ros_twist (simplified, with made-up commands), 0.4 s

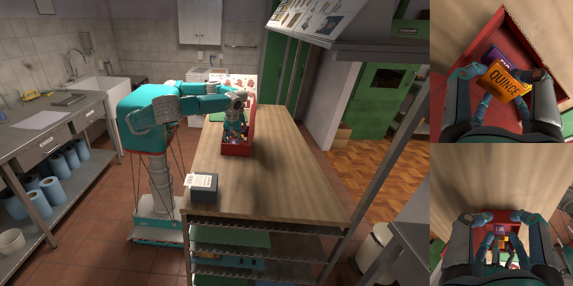R 494 -216 176, 8 25 -97, -71 70 12, 43, tips 0 -28 124, 28 0 123, 0 28 123, -28 0 123. L 515 -40 118, 0 0 -100, -100 -1 0, 45, tips 0 29 122, 38 0 123, 0 -29 122, -39 0 123. Base. Camera 479 -1111 688, -7 85 -52, 100 10 3

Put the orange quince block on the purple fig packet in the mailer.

right_twist: {linear: {x: 0.000, y: 0.000, z: 0.000}, angular: {x: 0.00, y: 0.00, z: 0.00}}
right_gripper: {position: 0.043}
right_thumb: {thumb_x: 0.000, thumb_y: 0.000, thumb_z: 0.000}
right_index: {index_x: 0.000, index_y: 0.000, index_z: 0.000}
right_middle: {middle_x: 0.000, middle_y: 0.000, middle_z: 0.000}
right_ring: {ring_x: 0.000, ring_y: 0.000, ring_z: 0.000}
left_twist: {linear: {x: 0.002, y: 0.000, z: -0.109}, angular: {x: 0.00, y: 0.00, z: 0.00}}
left_gripper: {position: 0.030}
left_thumb: {thumb_x: 0.000, thumb_y: 0.000, thumb_z: 0.000}
left_index: {index_x: 0.000, index_y: 0.000, index_z: 0.000}
left_middle: {middle_x: 0.000, middle_y: 0.000, middle_z: 0.000}
left_ring: {ring_x: 0.000, ring_y: 0.000, ring_z: 0.000}
cmd_vel: {linear: {x: 0.000, y: 0.000}, angular: {z: 0.000}}
